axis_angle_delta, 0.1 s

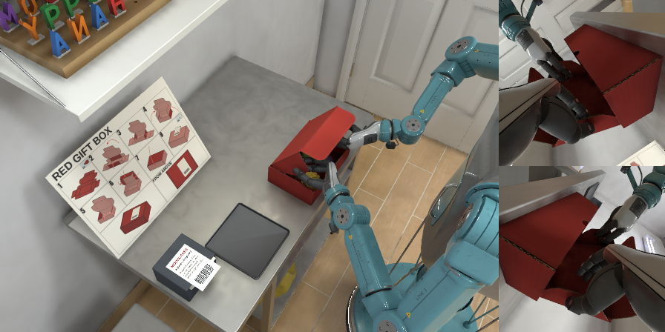R 495 -80 120, 98 -12 -18, 13 99 5, 43, tips 15 18 124, 21 77 126, 4 76 125. L 502 95 122, 98 5 -17, -6 100 -5, 0, tips 15 -31 124, 21 -44 123, 4 -45 124. Base. Camera 204 801 1116, 33 -50 -80, -83 -55 0

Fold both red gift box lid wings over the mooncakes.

right position: 0.0 0.1 -0.1; rotation: -0.94 0.23 0.25 0.1; thumb: 0.1 0.0 0.0; index: 0.0 0.0 0.0; middle: 0.0 0.0 0.0
left position: 0.0 0.0 -0.2; rotation: -0.04 0.86 0.51 0.2; thumb: 0.1 -0.8 -0.2; index: -0.1 0.4 -0.2; middle: 0.0 0.2 -0.1
base: 0.0 0.0 0.0
